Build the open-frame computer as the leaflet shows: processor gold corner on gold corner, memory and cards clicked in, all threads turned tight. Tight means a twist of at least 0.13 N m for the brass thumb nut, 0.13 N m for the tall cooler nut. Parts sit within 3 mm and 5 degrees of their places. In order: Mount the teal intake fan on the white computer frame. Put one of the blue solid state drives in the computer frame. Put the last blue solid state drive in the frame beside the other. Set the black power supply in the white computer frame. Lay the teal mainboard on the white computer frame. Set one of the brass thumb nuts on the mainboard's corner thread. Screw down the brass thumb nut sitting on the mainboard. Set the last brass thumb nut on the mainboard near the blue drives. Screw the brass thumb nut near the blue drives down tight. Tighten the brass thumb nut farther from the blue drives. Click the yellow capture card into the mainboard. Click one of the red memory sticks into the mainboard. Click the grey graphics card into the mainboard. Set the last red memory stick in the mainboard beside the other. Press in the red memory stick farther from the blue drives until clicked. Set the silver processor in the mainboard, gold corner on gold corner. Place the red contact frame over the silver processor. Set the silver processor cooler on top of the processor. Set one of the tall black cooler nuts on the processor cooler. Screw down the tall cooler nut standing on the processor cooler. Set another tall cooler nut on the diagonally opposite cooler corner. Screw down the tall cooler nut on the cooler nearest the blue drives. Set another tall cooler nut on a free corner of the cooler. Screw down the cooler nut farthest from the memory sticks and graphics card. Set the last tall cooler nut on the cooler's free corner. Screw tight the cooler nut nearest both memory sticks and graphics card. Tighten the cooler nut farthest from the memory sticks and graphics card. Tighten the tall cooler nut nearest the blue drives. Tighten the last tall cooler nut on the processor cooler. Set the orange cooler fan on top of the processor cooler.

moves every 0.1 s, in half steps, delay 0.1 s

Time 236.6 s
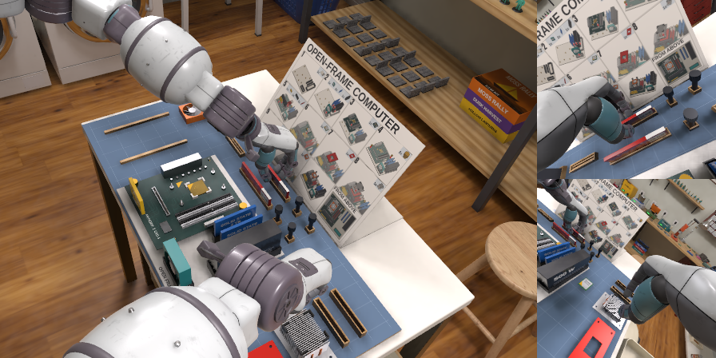C548 R525686346500600499573501568010t521536654i524579655m509554593e435601244 L519721450499600500414499449013t521459653i534425654m509427655e399629488

Lt500496500i500505500m500506500
Lt500496500i500505500m500506500
Lt500501500i500505500m500501499
Li500505500
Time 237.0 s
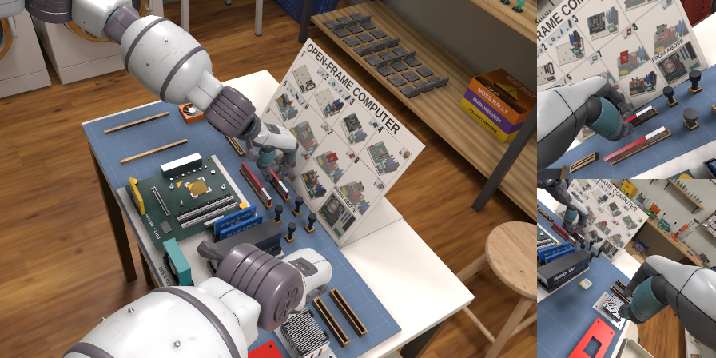C548 R525686346500600499573501568010t521536654i524579655m509554593e435601244 L519721450499600500414500449005t522456654i534431655m509432656e399629488

Lt500493498i499503499m499505498
Lt502477492i498508496m499512495
Lt504465485i497514493m498517492
Lt505462483i497517492m498519490
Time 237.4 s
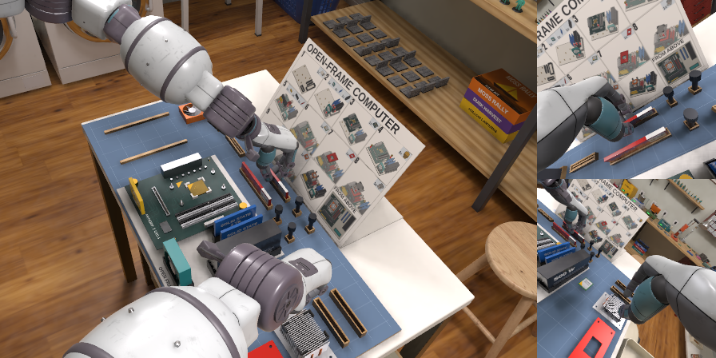C548 R525686346500600499573501568010t521536654i524579654m509554593e435601244 L519721450499600500414500449003t521455653i533432655m509433655e399629488

hold
Lt505464484
hold
hold
L500488500
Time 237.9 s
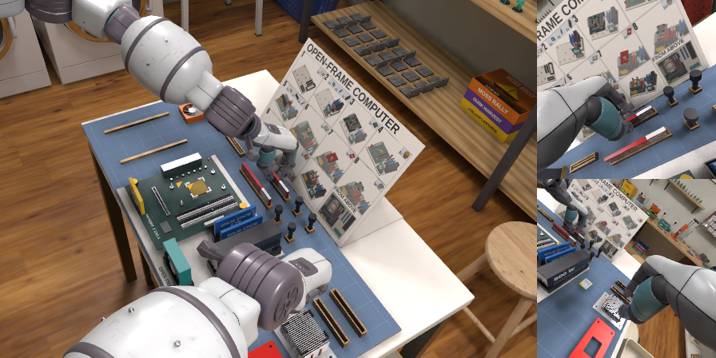C548 R525686346500600499573501568010t521536654i524579655m509554593e435601244 L519721450499600500414500449000t522453653i535432654m509432655e399629488

L500472500500500500500
L498446499500498500500
L494430495500494500500e497458511
L483436486500482500500e503460503
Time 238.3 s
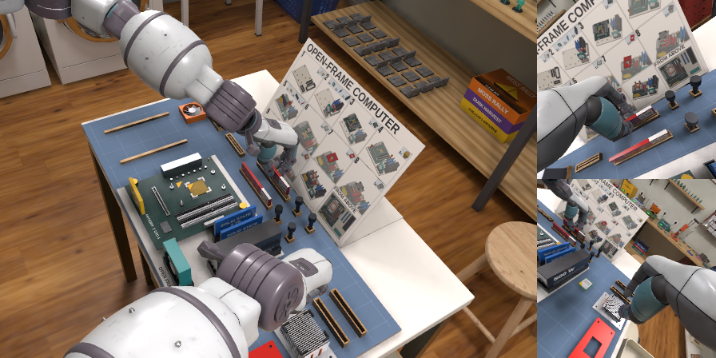C548 R525686346500600499573501568010t521536654i524579655m509554593e435601244 L519715450499600500414500449000t522453653i535433654m509432655e398626489

L472454475500468500500e508472491
L458476464500450500500e516488477
L452488458501438502500e524496462
L446498451501434502500e530508452
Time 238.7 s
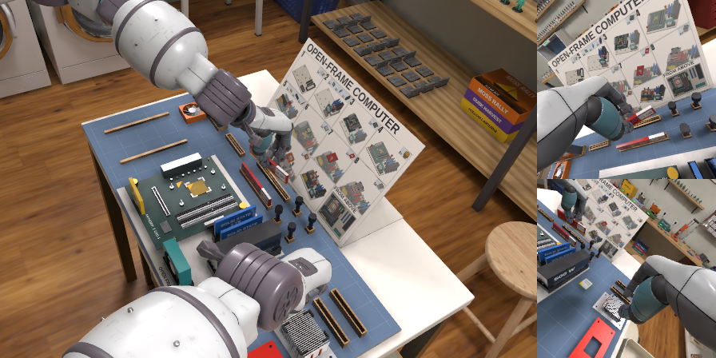C548 R525686346500600499573501568010t521536654i524579655m509554593e435601244 L512704445501600500432500427000t522453653i535433654m509432655e401620486

L444496452501432502500e530512447
L444494452501432504500e530514445
L444496452501432504500e529520443
L444498452501432504500e525526445
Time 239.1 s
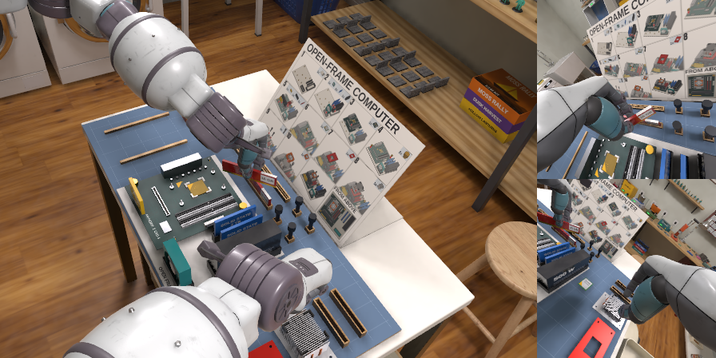C548 R525686346500600499573501568010t521536654i524579654m509554593e435601244 L500703435501600499475500403000t522453653i535433654m509432655e406623477

L446496451501432504500i494518492e525512443
L446496451501434504500e527486442
L447496453501436504500e526464447
L453498462501444504500e522460454
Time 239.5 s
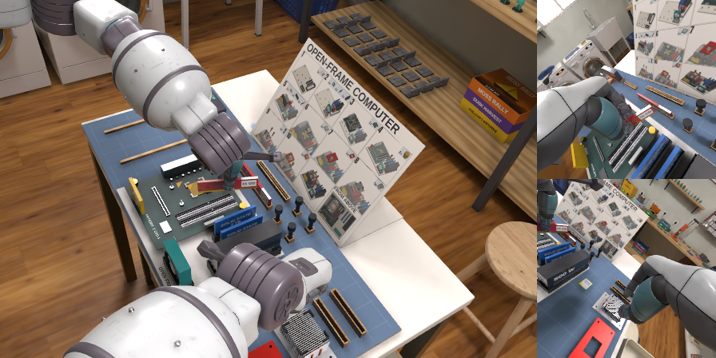C548 R525686346500600499573501568010t521536654i524579655m509554593e435600244 L490702426501600500517500401000t522453653i532432654m509433655e410623469

L464506469501454504500e516466462
L479526479501470502500e513474465
L491548490501486502500e509494472
L497548497499494502500e506512484
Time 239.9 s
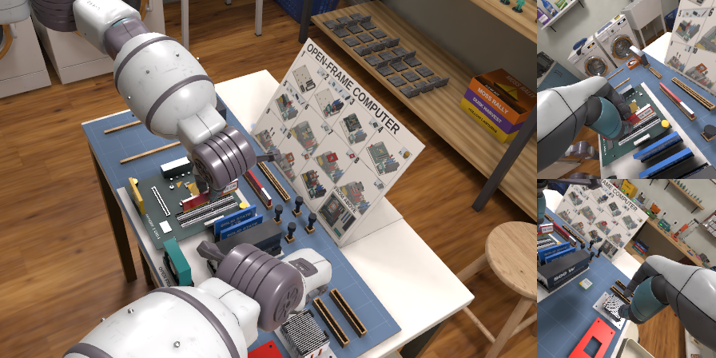C548 R525686346500600499573501568010t521536654i524579654m509554593e435600244 L483705419500600501549501413000t522453653i532431655m509433655e414616460

L498538501e502518493
L500518500
hold
hold
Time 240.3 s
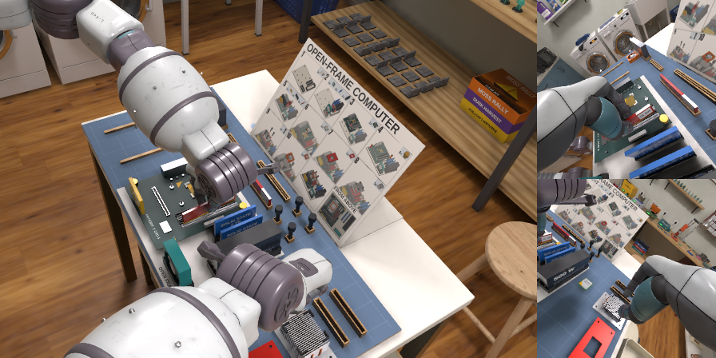C548 R525686346500600499573501568010t521536654i524579654m509554593e435601244 L482712419499600500551501414000t522453653i532431655m509433655e414618459

hold
hold
L502502499502504501500t504466484e499506498
L502502499502508501500e500514500
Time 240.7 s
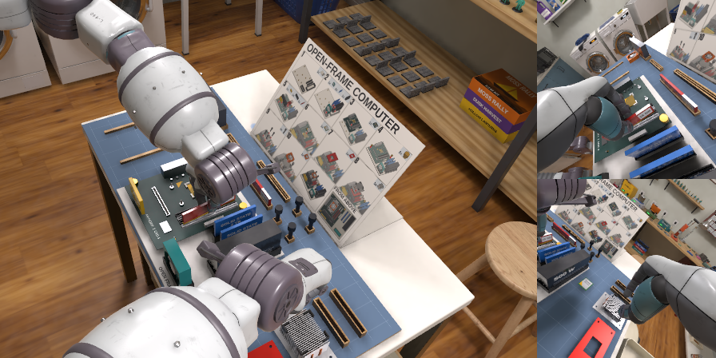C548 R525686346500600499573501568010t521536654i524579654m509554593e435601244 L482712419499600501550501413000t522453653i532431655m509433655e415619459

L502504499501510504500
L500504500501510504500e498516501
L500502500502506501500
L500502500
